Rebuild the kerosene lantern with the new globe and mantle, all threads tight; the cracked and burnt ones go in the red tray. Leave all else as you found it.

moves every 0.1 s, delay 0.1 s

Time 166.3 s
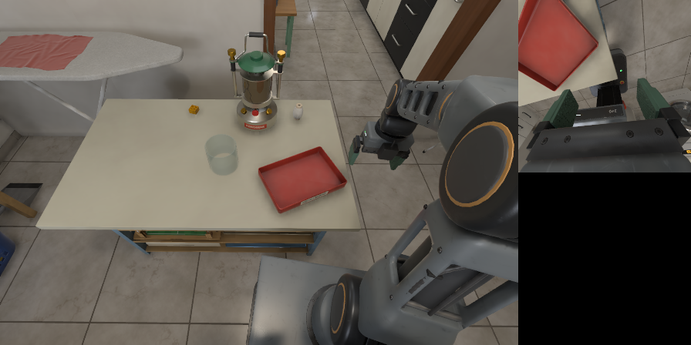C555 R576624346500600501599500485094e553535274

hold
R500498500
R500492500e500492500
R500484500e500484500
R500478500e500479500
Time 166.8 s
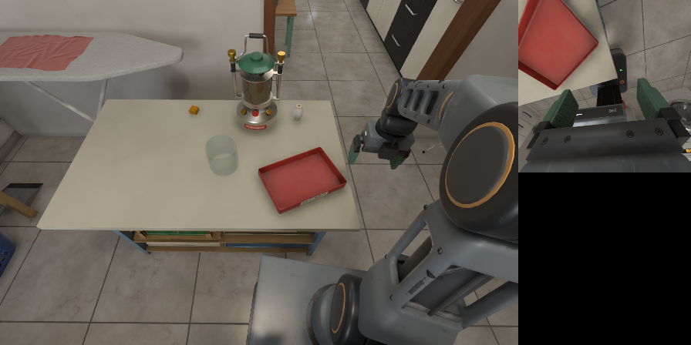C555 R576624346500600501599500485094e553536274

R500474500e499478498
R500475500e500478499
R500477500e500478500
R500480500e500479501
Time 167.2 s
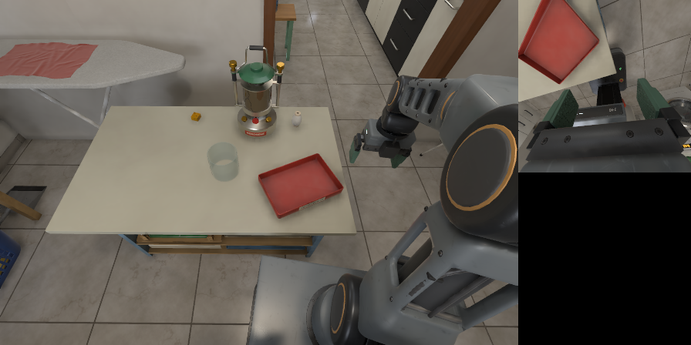C555 R576622346500600501599500485094e553536273

R500479500e500479500
R500480500e500479500
R500479500e500479500
R500480500e500479501
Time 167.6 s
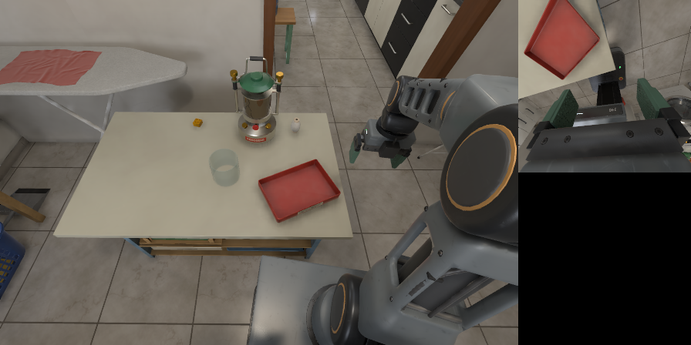C555 R576622346500600501599500485094e553536273

R500482500e501479502
R500488500e501482503
hold
R500499500
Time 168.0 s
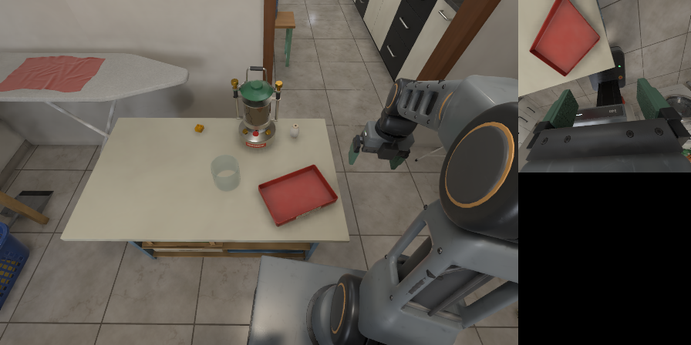C555 R576624346500600501599500485094e553535274

hold
hold
hold
B500500501
B498500507
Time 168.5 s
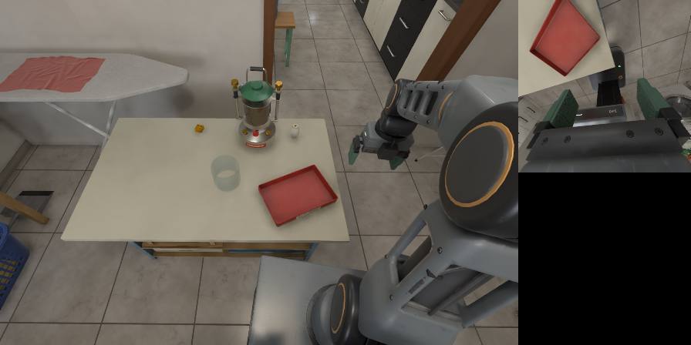C555 R576624346500600501599500485094e553535274

B494500519
B490500533
B486499546
R499500500 B483499556
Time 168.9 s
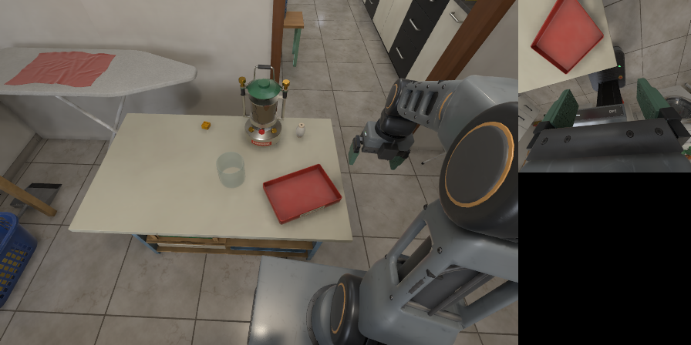C555 R576624346500600501599500485094e553535274

B481499564
B479499570
B477498576
B476498579
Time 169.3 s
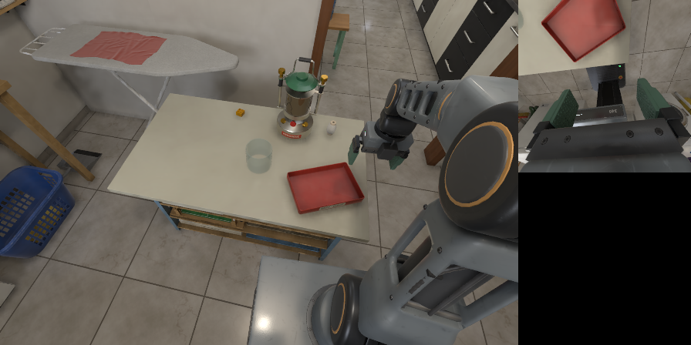C555 R575624346500600501599500485094e553535274

B475498580
B476498576
R500500500 B477498572
B479499567
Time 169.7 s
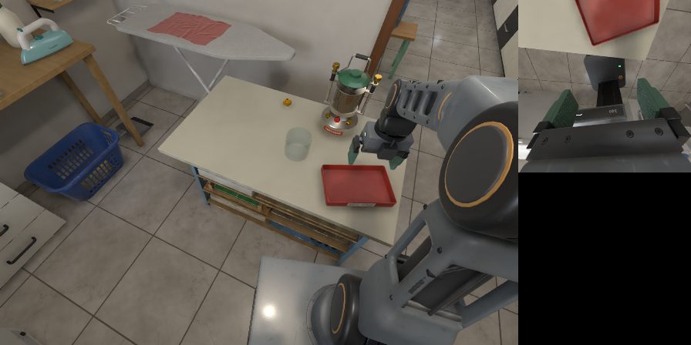C555 R575624346500600501599500485094e553535274

B482499559
B485499549
R501500501 B488499539
B492499525
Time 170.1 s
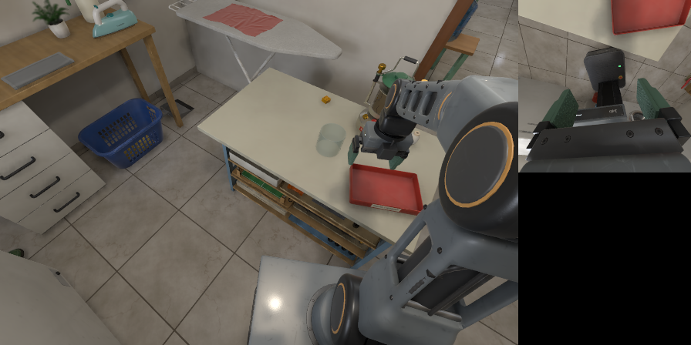C555 R575624346500600501599500485094e553535274

R501500500 B497500512
R502500500 B502500508
B510500516
R500500501 B518500533
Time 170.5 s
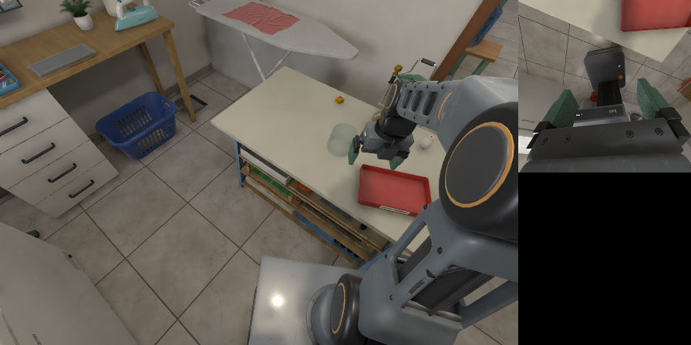C555 R576624346500600501599500485094e553535274

B526501550
B532502563
R499500500 B537502570
R499500500 B541503574
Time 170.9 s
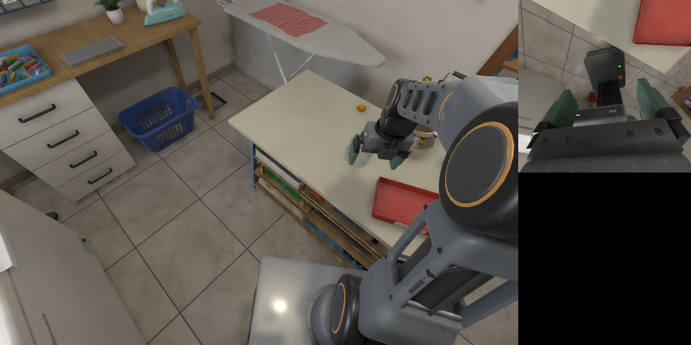C555 R576624346500600501599500485094e553535274

R499500501 B542503576
B540503575
B537502569
B533502560
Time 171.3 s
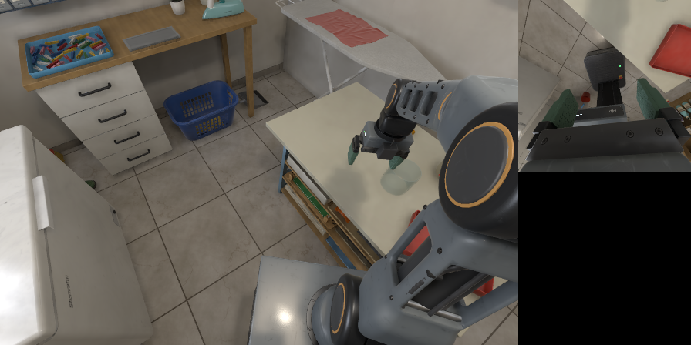C555 R575624346500600501599500485094e553535274

B527501548
B519501534
R501500499 B510501518
hold
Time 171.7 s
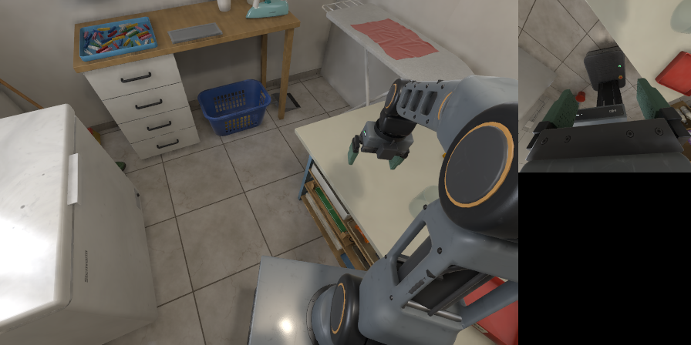C555 R575624346500600501599500485094e553535274

R501500499
R501499499
hold
R500500500
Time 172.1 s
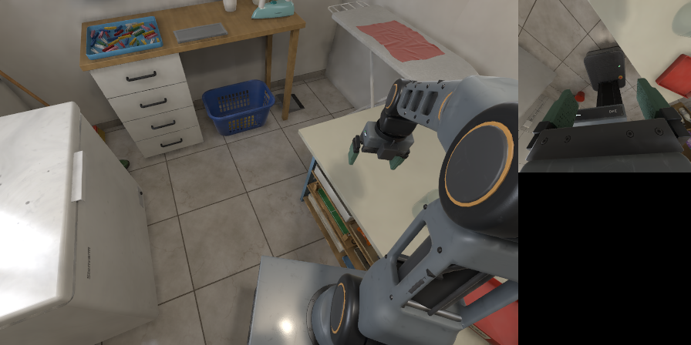C555 R576624346500600501599500485094e553535274

hold
hold
B501500498
B503500492
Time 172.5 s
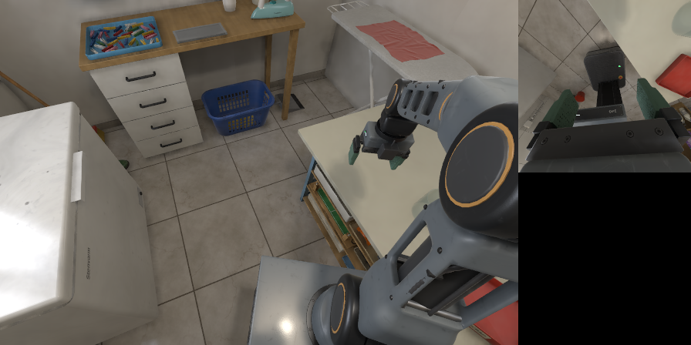C555 R576624346500600501599500485094e553535274

B506500482
B510500470
R501500500 B513499460
B516499452
